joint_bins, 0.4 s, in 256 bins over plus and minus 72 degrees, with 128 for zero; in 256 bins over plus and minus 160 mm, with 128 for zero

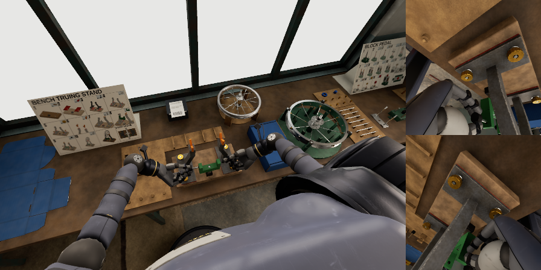R joints -10 34 -3 74 94 -72 72, 367 -270 133, 21 98 0, 0 0 -100, 0, tips 15 38 125, 16 53 126, 6 43 74, -10 40 66, -22 39 60. L joints 24 1 -40 54 72 -77 104, 401 -112 138, -23 -97 -4, 32 -12 94, 9, tips 14 -33 124, 24 -56 125, 9 -59 125, -11 -43 56, -22 -42 51. Torso joints 903. Base. Head -27 57. Camera 113 -32 852, 49 -25 -84, -45 -89 0

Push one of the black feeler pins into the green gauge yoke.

127 128 128 130 127 129 129 0 130 142 122 130 113 122 128 128 126 128 128 126 129 128 126 127 128 128 129 128 128 129 0 128 128 128 128 128 128 128 128 128 128 128 128 128 128 128 128 128 128 128 128 128
